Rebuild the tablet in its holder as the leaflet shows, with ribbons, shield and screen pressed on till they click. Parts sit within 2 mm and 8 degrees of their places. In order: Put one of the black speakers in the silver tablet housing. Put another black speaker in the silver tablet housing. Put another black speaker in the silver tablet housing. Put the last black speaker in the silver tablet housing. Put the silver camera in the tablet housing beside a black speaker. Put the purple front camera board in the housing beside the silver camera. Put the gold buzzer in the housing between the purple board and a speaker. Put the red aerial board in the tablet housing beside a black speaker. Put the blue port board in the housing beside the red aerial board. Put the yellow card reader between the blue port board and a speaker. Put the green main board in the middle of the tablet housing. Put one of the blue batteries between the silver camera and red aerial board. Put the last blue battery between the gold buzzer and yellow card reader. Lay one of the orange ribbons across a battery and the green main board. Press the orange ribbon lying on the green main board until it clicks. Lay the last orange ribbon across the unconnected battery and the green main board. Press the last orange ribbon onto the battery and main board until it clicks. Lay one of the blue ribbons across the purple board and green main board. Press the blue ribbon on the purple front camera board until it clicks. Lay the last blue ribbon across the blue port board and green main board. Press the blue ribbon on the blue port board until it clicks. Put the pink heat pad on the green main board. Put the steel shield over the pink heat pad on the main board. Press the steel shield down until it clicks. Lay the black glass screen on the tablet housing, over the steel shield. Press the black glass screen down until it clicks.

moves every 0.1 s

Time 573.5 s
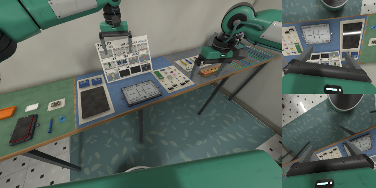C548 R571574342499600501401499487110e645533288 L473563377500600501401500487110e405521313

R499501501 L499502501
B502497502
B506488508
L499502502 B512476517
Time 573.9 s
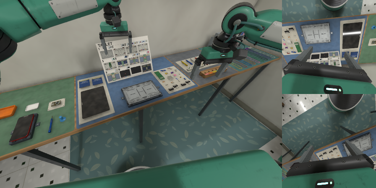C548 R572573342499600501401500487110e646533289 L473563377500600501401500487110e406521313

B518465526
B523456532
B527449537
B529445540
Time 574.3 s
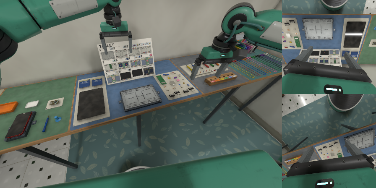C548 R572574342499600501401499487110e643533284 L473563377500600501401500487110e404522313

B529444541
B528446540
B526449538
B522456533
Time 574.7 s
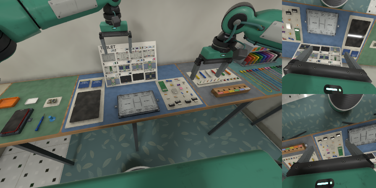C548 R571574341499600500401499487110e644533284 L473563377500600501401500487110e404521311

B518465527
B512476518
B506487509
hold
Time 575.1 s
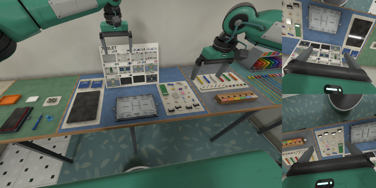C548 R572574341499600500401499487110e646534286 L473563376500600501401500487110e405521311

hold
hold
hold
hold
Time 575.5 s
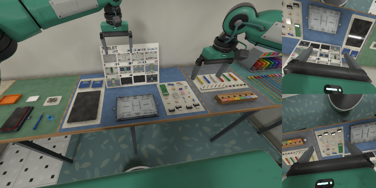C548 R572574341499600500401499487110e646534286 L474563376500600501401500487110e406521312

hold
hold
hold
hold
R496504499500500500460 L494502501500500500488
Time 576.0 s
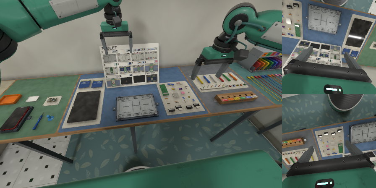C548 R572574341499600500401499487110e646534286 L474563376500600501401500487110e407521312

R492509498500500500460 L487505504500501500500
R487517498500500500460 L478510508500505500500
R483525498500499500472 L469515512500510500500
R480533498 L462522515500517500500
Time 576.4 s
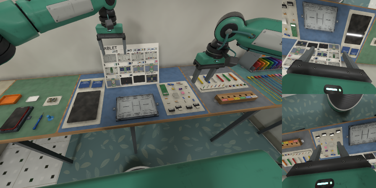C548 R567581341499600500401499486046e645534290 L465567380500600501400500494098e402525312

R478539498500499500500e490501517 L458529516500524499500e481518498
R478541498500498500500 L457533517500528500500
R479541498 L459534516500529500500
R481543498500499500500 L461537515500530500500
